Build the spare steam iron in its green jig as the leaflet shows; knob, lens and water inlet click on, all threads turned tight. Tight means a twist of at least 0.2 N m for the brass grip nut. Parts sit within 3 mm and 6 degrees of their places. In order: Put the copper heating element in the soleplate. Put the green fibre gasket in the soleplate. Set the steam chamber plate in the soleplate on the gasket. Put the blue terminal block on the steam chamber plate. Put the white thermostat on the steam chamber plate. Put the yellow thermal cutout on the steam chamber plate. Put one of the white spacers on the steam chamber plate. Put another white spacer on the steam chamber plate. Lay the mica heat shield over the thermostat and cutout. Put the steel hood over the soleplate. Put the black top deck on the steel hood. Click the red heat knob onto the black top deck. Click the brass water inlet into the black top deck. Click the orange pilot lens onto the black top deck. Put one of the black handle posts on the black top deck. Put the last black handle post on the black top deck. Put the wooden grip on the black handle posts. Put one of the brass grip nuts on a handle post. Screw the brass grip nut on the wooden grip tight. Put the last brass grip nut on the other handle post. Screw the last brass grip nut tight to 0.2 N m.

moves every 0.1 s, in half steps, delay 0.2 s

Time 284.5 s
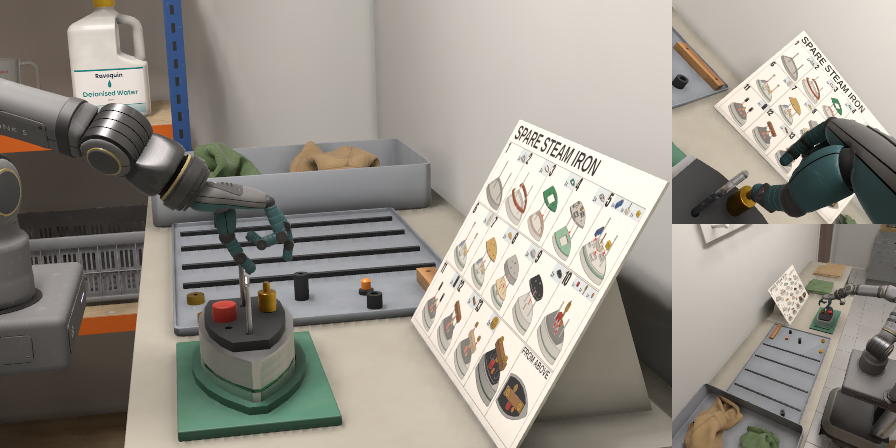C514 R477581541527596504595473515016t537530603i512580603m504539580e366527553

Rt494543468m501564488
Rt487526480i506510491
Rt493509493i502501500m500506495
Rt497496504i496482516m499483510
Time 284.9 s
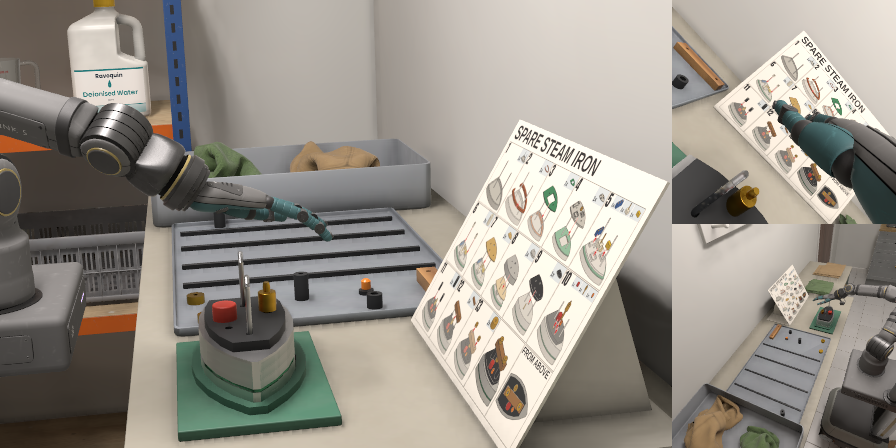C514 R477581541527596504595473515024t552584563i521619583m504623592e366527553

Rt495483511i492454525m499443512
Rt486471511i493432519m501420485
Rt477463503i498442506m502436462
Rt475466495i500466497m502471462
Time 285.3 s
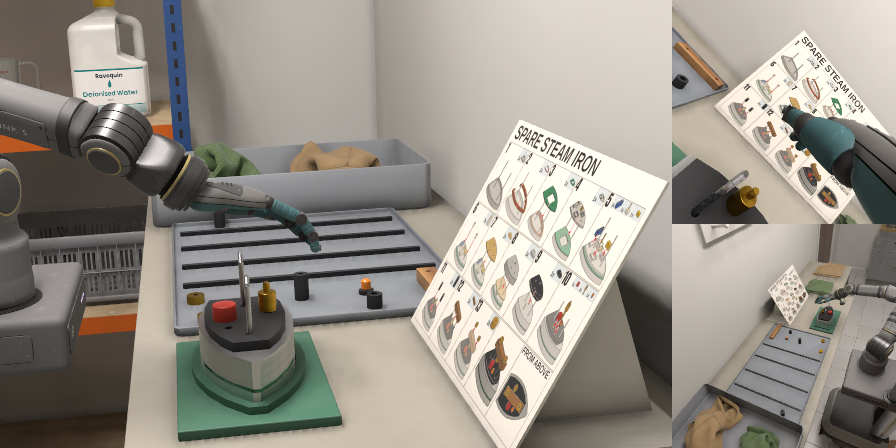C514 R477581541527596504595473515000t546576571i515588604m503584605e366527553

Ri501487497
Rt491489497i500499500m501499493
Ri500498500
R501504502t498498499
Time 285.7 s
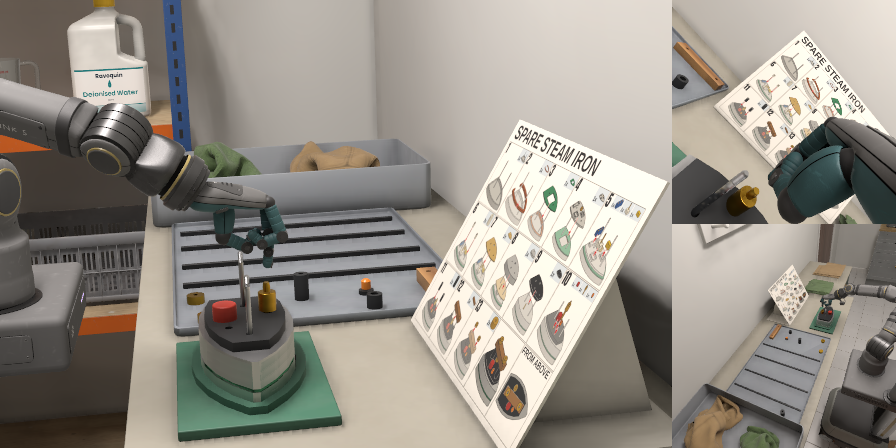C514 R477581541527596504595473515000t520540569i514542605m505537564e366527553

R501512502t499499499i500497499
R501516502
R503518500
R502516499
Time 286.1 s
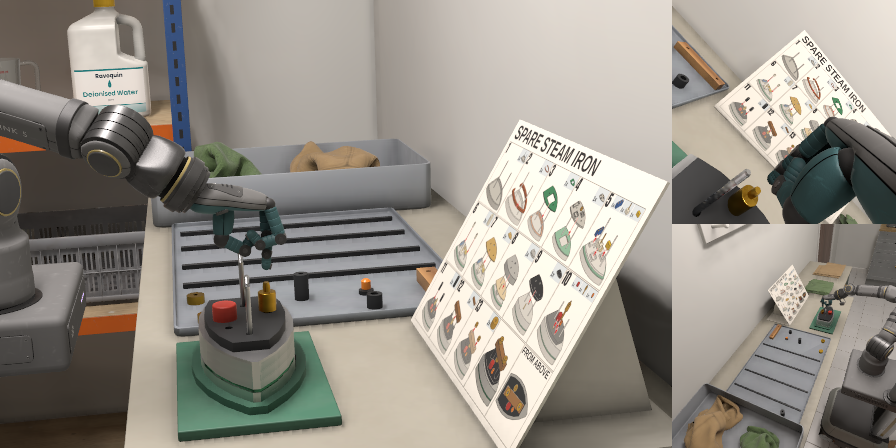C514 R477583541527596504595473515000t518537568i514541605m506537563e367527553

R502514499
R500514500
R501514502
R501514502
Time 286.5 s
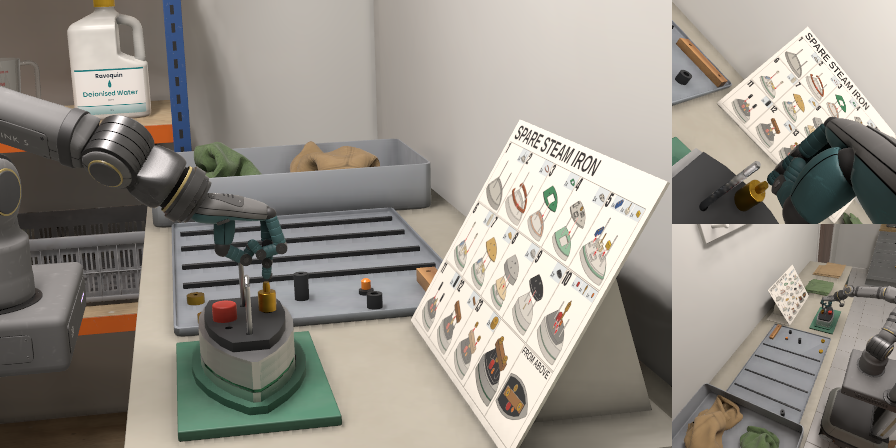C514 R477585541527596504595473515000t518537568i514540605m506537563e367528552

R501514502i500499500
R500516500
R500520500
R502522499
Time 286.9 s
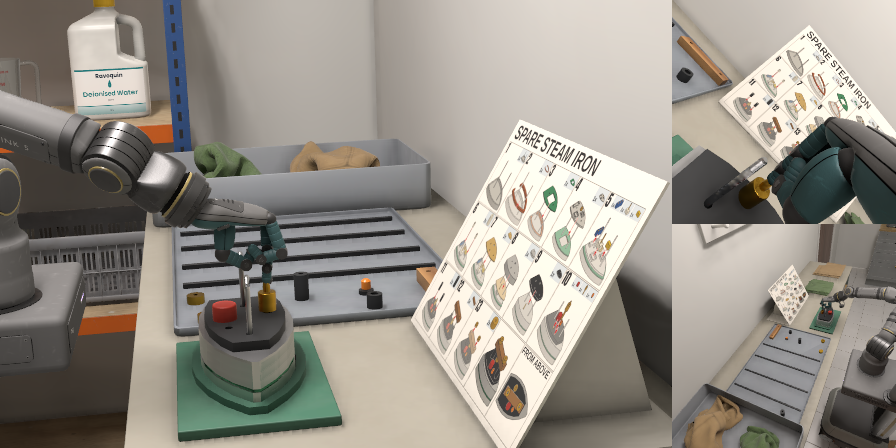C514 R477586541527596504595472515000t518537568i515540604m506537563e367529552

R503524500i500501500
Ri500501500
Ri500502501
R500522500i500502501
hold
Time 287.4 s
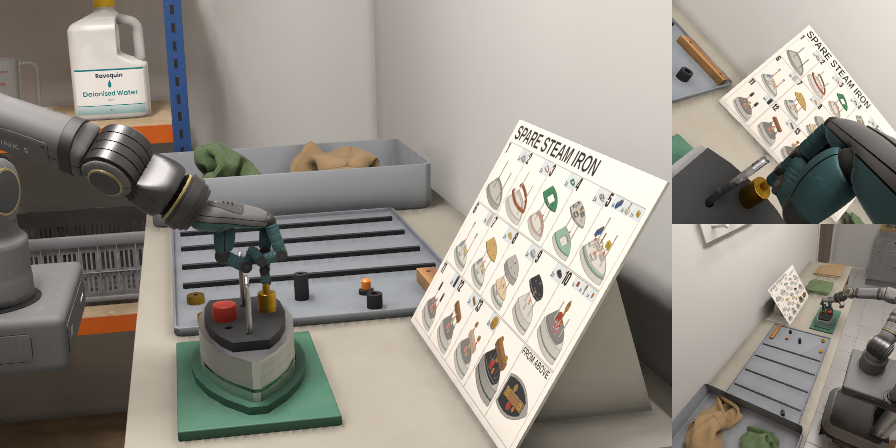C514 R477587541528596504595472514000t518537568i515539604m506537563e367529551

hold
Ri499501500
R503520500i499501500
R501500502
R500478500i499503501
R500462500
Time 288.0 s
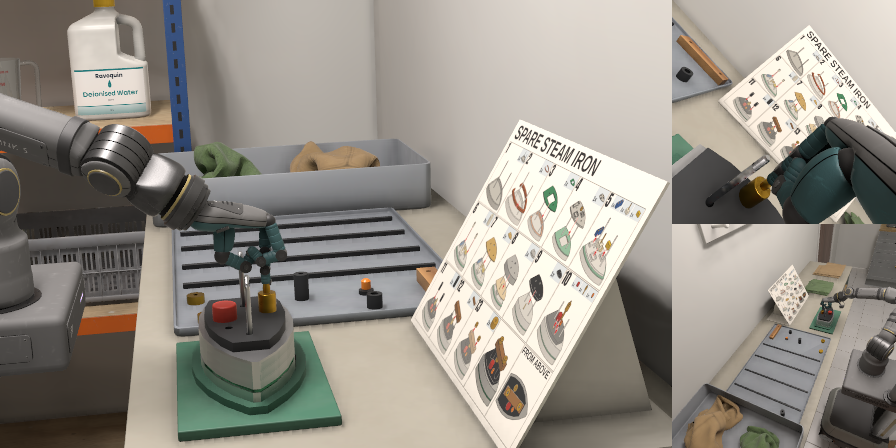C514 R477587541528596504595472514000t518537568i515539604m506537563e367529552

R500452500
R500462500i500499500
R501478502
R503492500
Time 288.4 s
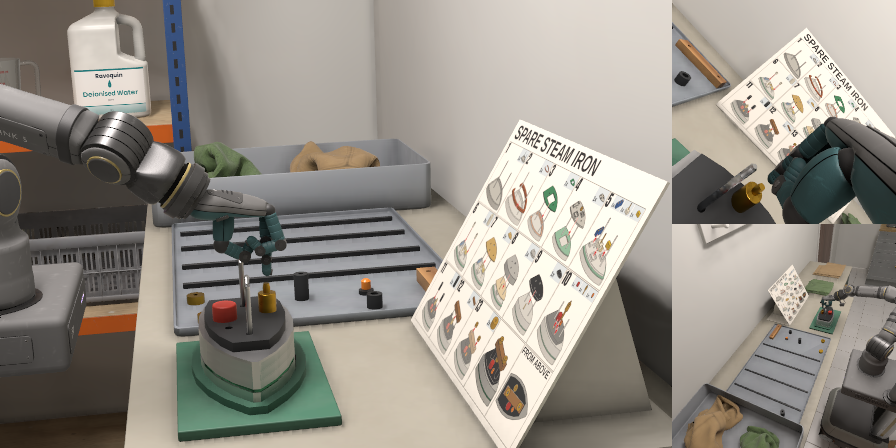C514 R477582541527596504595473515000t518537568i514542605m506537563e366527554

hold
hold
hold
Rt500500502i500502501
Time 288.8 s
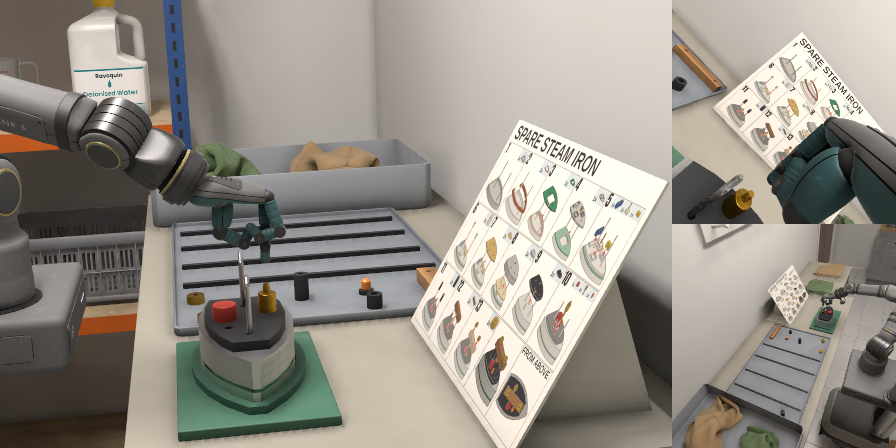C514 R477580541527596504595473515000t518537568i514540605m506537563e366526554

Rt499499515i498514503
Rt497484532i498531503
Rt496464533i499541499
Rt496456520i500535496
hold
Rt499483498
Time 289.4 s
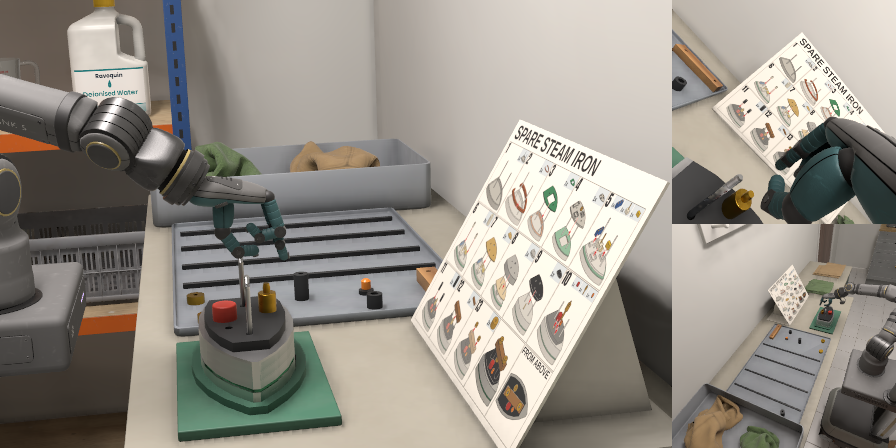C514 R477580541527596504595473515028t514515603i512574608m506537563e366526554

hold
hold
hold
hold
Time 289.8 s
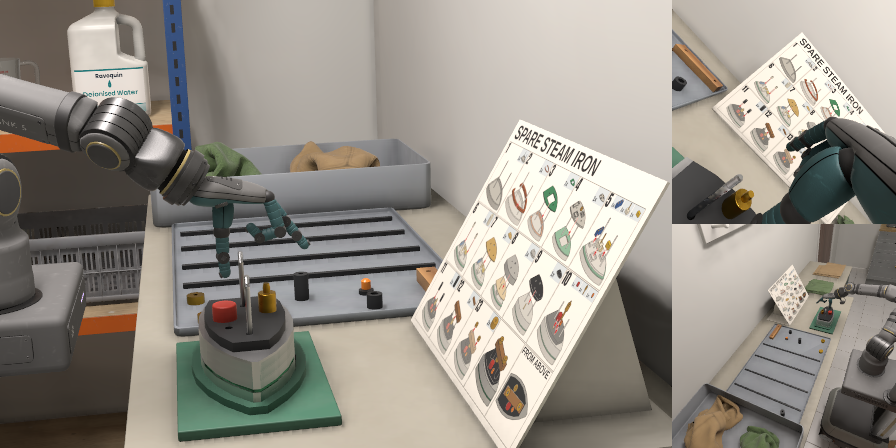C514 R477580541527596504595473515059t513491603i513588604m506537563e366526554

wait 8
R501486502
R501470502
R501446502
R502426499
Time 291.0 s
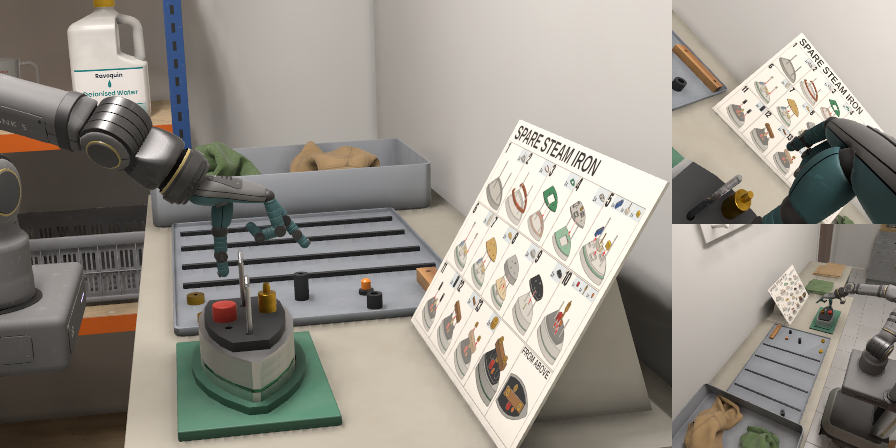C514 R477578541527596504595473515060t513490603i513589604m506537563e366526554

R502410499
R502400499
R501404502
R501420502
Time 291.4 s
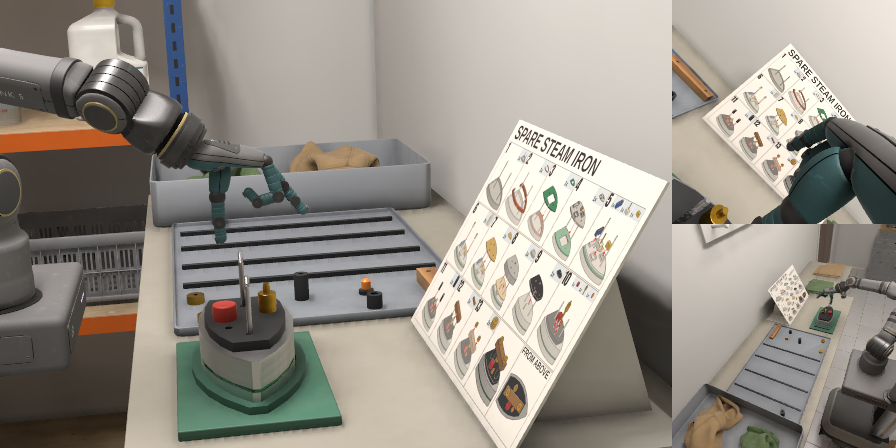C514 R477566541527596504595473515060t513490603i513589604m506537563e366522558

R501446502
R501472502502500499500
hold
hold
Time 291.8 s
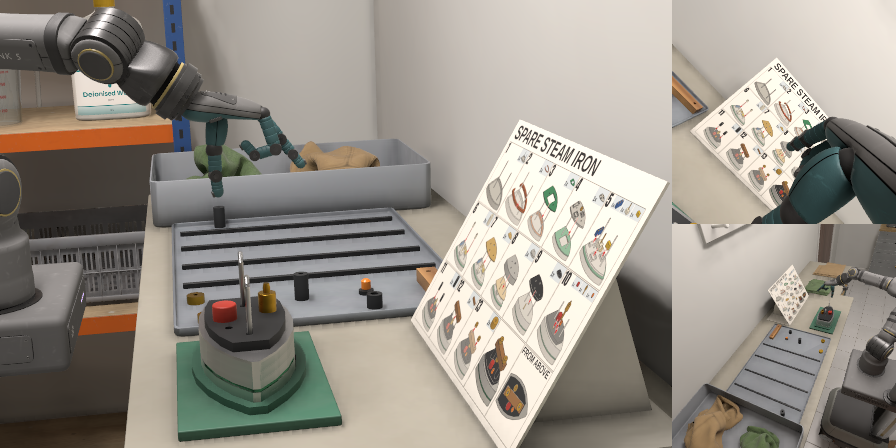C514 R477555541527596504595473515060t513490603i513589604m506537563e367520560

R502500499
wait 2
R503502500
R508508507501500502500
R516518513504498505500
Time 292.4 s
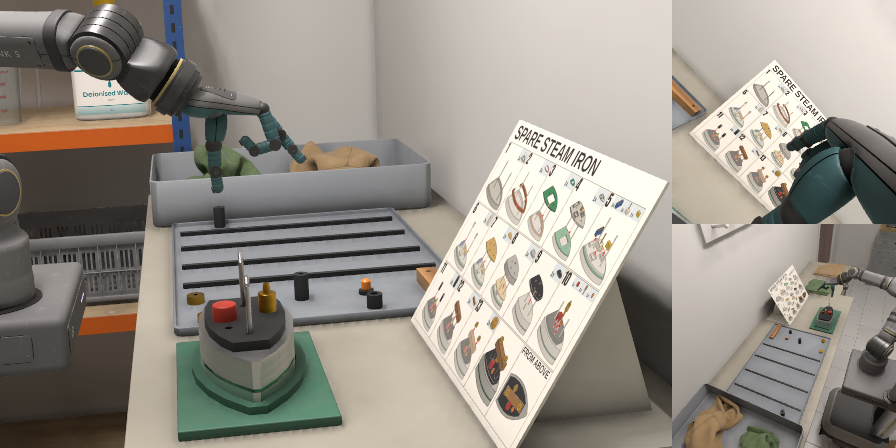C514 R477555541527596505595472514060t513490603i513589604m506537563e367520560

R525532526505498509500
R537546537506496511500
R544560549508496514500
R550572560508496517500
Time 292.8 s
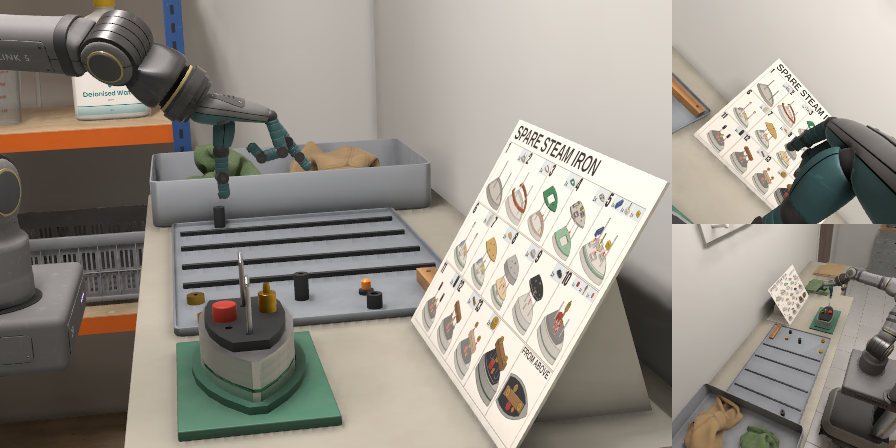C514 R479558543525597507596475515060t513490603i513589604m506537563e369520560

R553582570509496521500e572498507
R554590582507496522500e579496517
R553594590506496523500e587494526
R551596597504498525500e587494533
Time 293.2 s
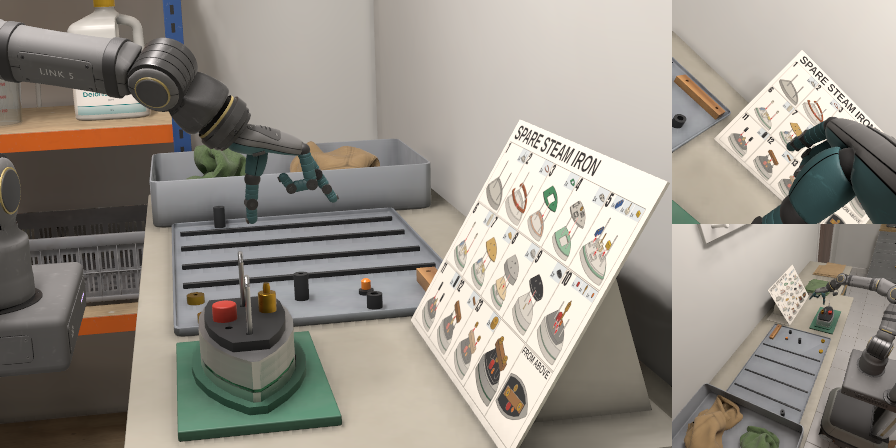C514 R488571554514598512597484516060t513490603i513589604m506537563e381520560

R545596599499498524500e589494542
R542592602496498524500e586494552
R536584601492498522500e582494563
R532574599488500517500e577492572
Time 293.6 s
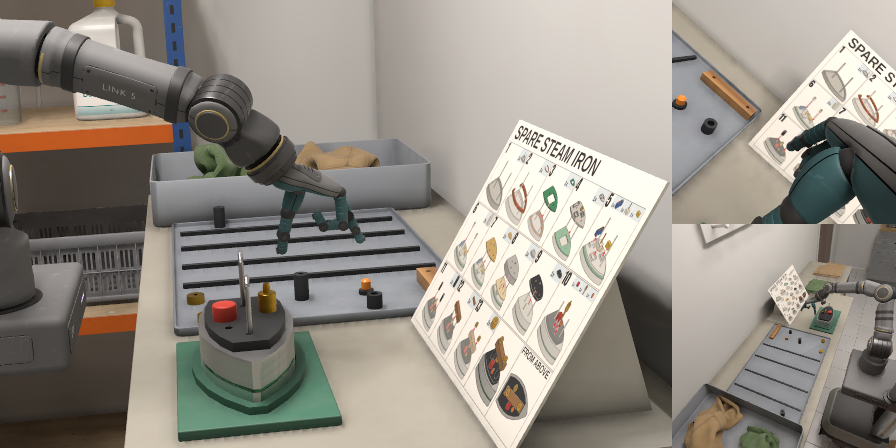C514 R495587570500599514598498518060t513490603i513589604m506537563e395520566

R529562595486500514500e566490578
R526548591483502508500e556490584
R525534587484502505500e545490587
R524520583484502500500e535490587
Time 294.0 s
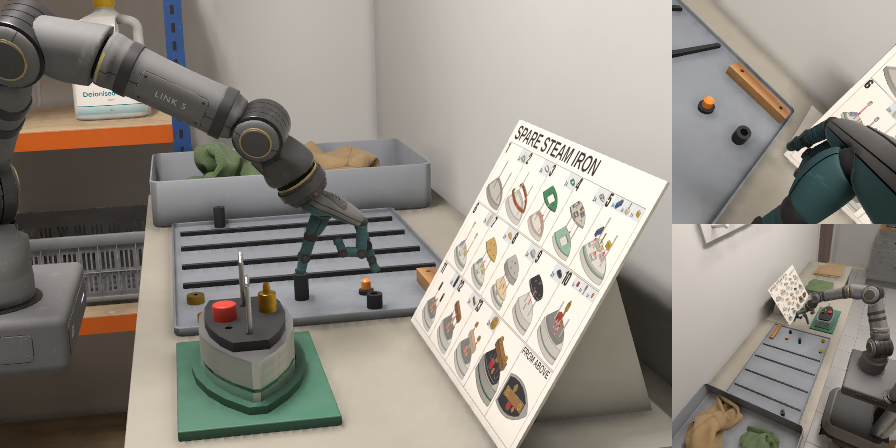C514 R499597583492599508598507518060t513490603i513589604m506537563e404519574

R522508577485500497500e524490583
R521498572485500494500e516490579
R519490566487500490500e507490573
R520484561489500489500e501492566
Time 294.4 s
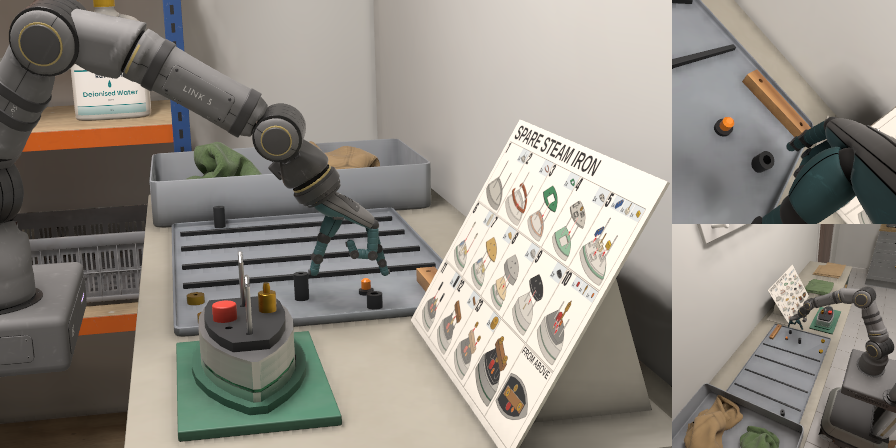C514 R503601597492600498598509516060t513490603i513589604m506537563e411517590

R516478553491500489500e496492557
R514478547494500489500e494494548
R512478539495500491500e494494538
R509482531497500492500e494494531
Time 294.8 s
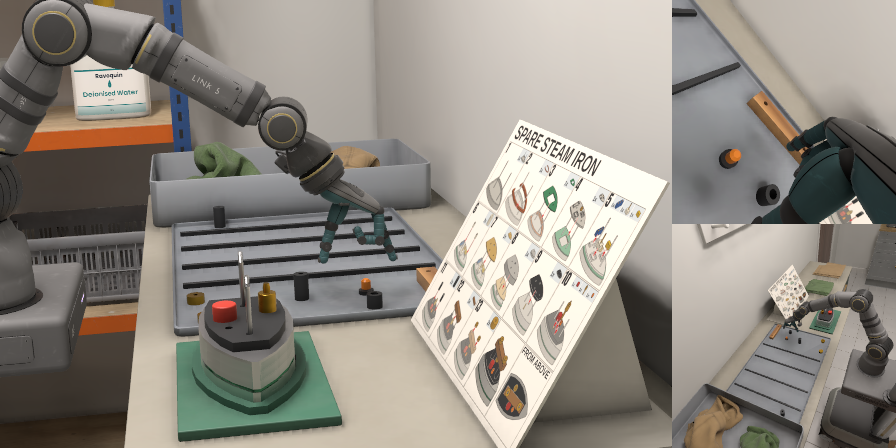C514 R506598606497600493599504516060t513490603i513589604m506537563e411516600

R506486521498500494500
R504492512
hold
hold
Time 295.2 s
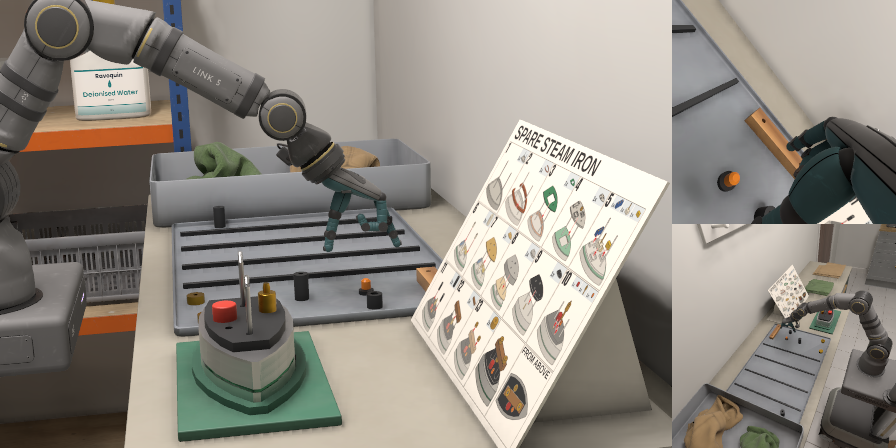C514 R507595610501600492599500516060t513490603i513589604m506537563e410515603

hold
hold
hold
R499500498
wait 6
R499506498t500510501i500495501
R499514498t500516501i500490501
R499520498t500516501i500488501
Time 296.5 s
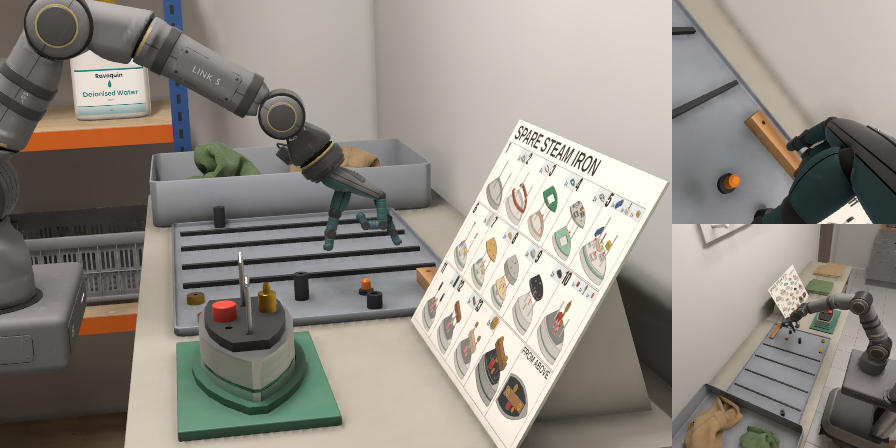C514 R507595610501600492599500516060t513490603i513589604m506537563e410515604

R500520497t500514500i500490499
R502514499t500513500i500490499
Rt500512500i500489500
R500502500t500503500i500488500
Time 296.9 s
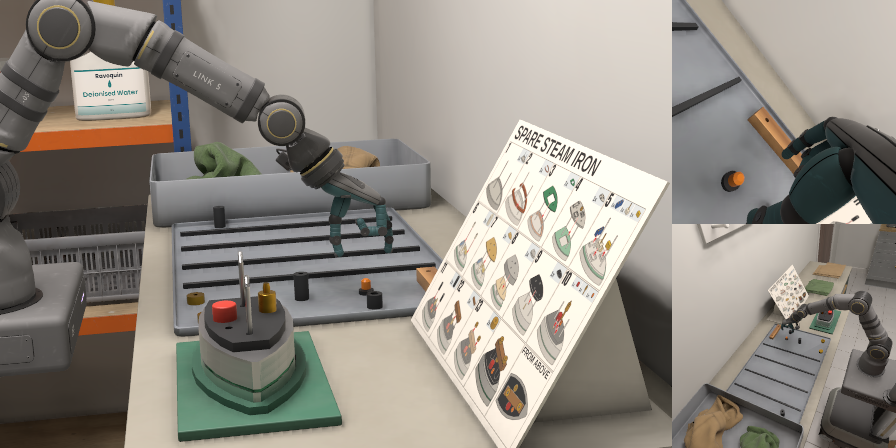C514 R507598610501600492599500516033t513509604i513573605m506537563e411516604

Rt500501500i500495500
Rt500502500i500495500
hold
Rt500499500i500499500
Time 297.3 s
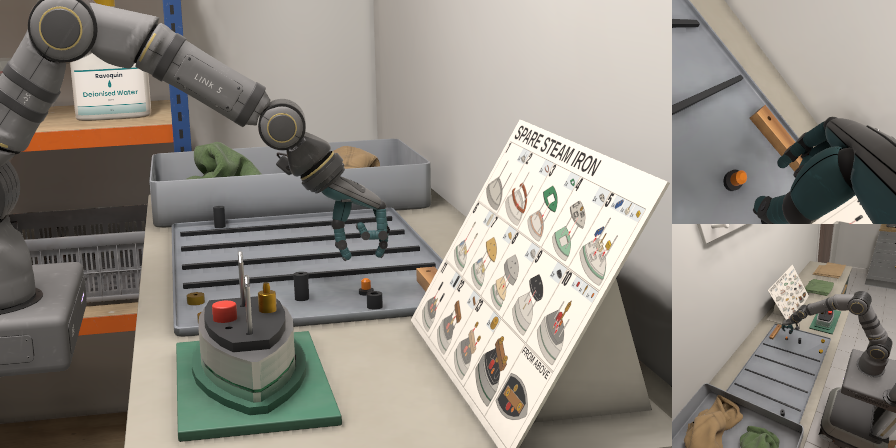C514 R507599610501600492599500516021t513516604i513562605m506537563e411516604

Rt501512498i502488498m500500499
R501504502t500503500i500496500m499500500
R501512504t501514497i501487497m500500498
R503526510t499496501i499506501m500500501
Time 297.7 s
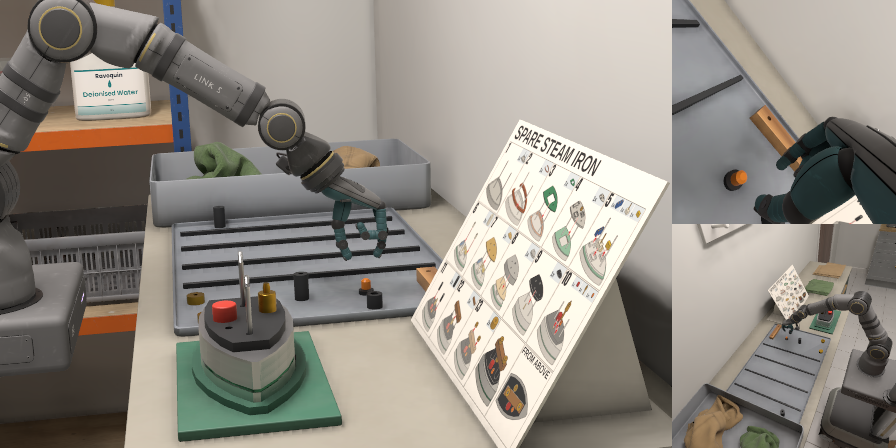C514 R507599610501600492599500516016t513519604i513558605m506537562e411516604

R504540515i499507501m500500501
R505548516
R504548515
R502540509
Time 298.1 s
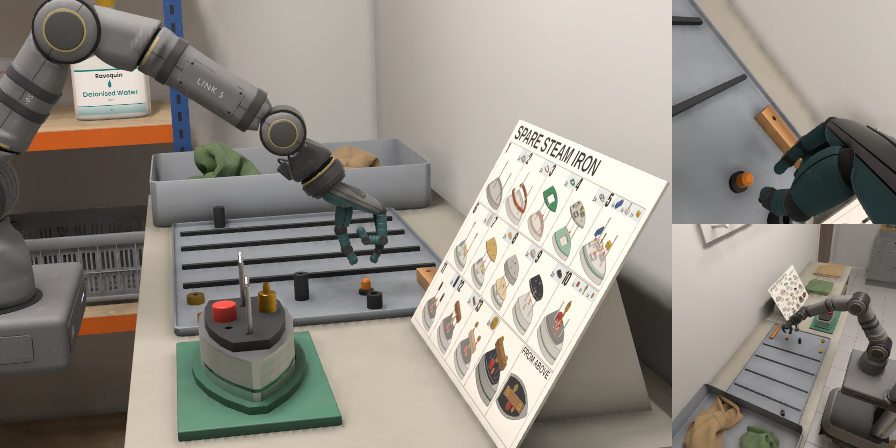C514 R507603612501600492599500516013t513521604i513558605m505537563e414518605

R501530504
R501520502
R500510500
hold
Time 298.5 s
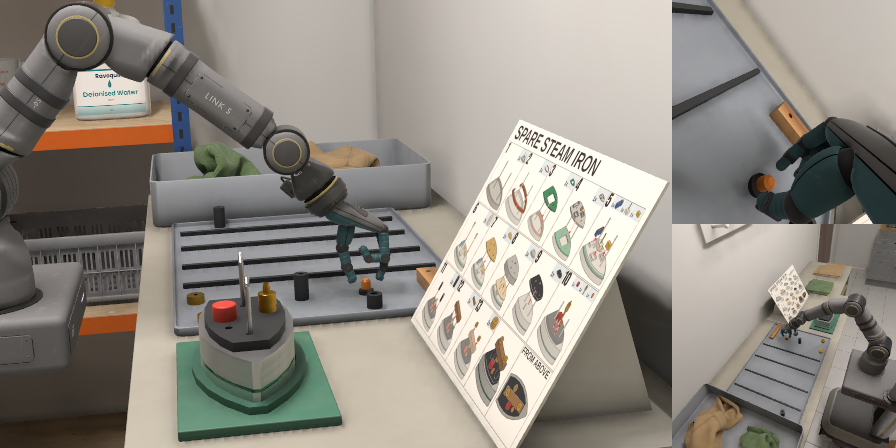C514 R508609613501600492599500516016t512519605i513559605m505537563e416520606

hold
hold
Rt500504500i500497500
Rt500507500i500495500
Ri500495500
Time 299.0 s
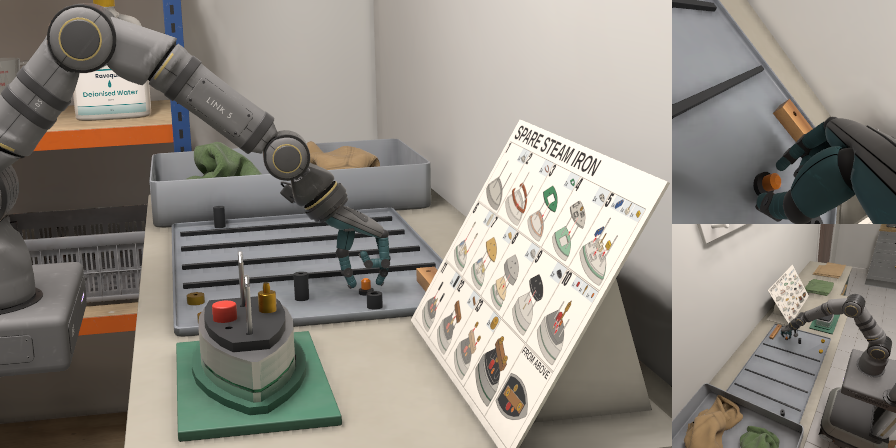C514 R508610613501600492599500516016t512519605i513559605m505537563e416520606

Rt500505500i500495500
Rt500505500i500495500
Rt500505500i500494500
Rt500505500i500494500
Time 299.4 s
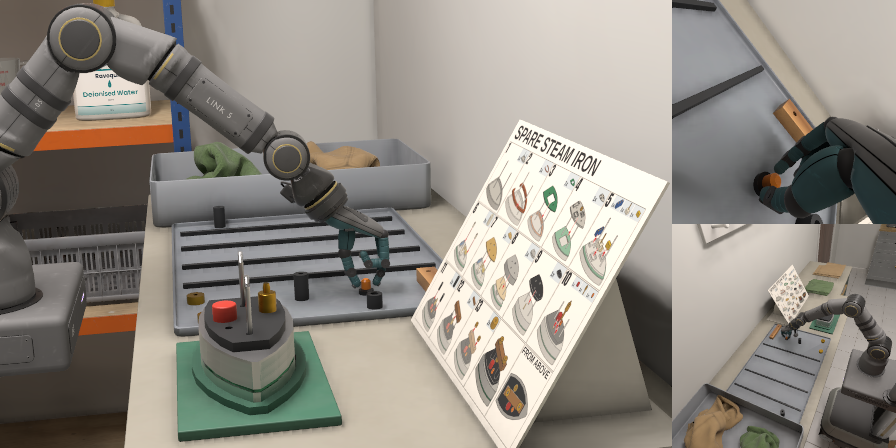C514 R508610613501600492599500516006t512526605i513553606m505537563e416520606

Rt501503499i501496499
Rt501508497i501493497m500500498
Rt501512495i502489495m500500497
hold
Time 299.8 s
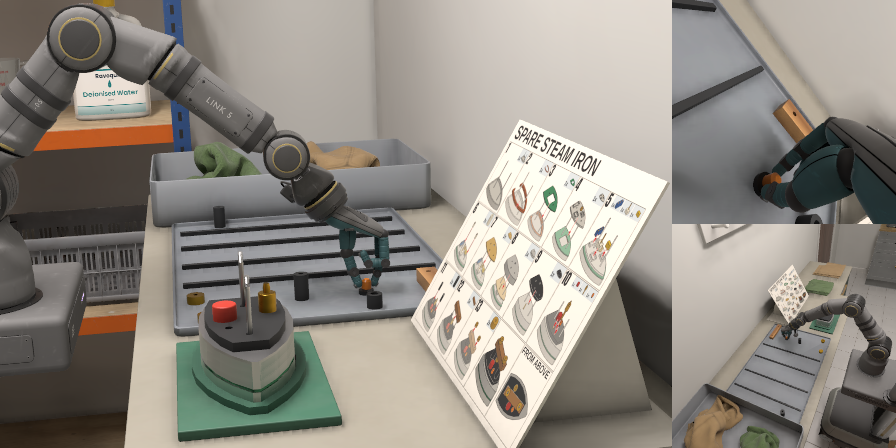C514 R508610613501600492599500516003t512528605i513551606m505537563e416520606

Ri502489496m500500497
hold
Rm500500497
hold
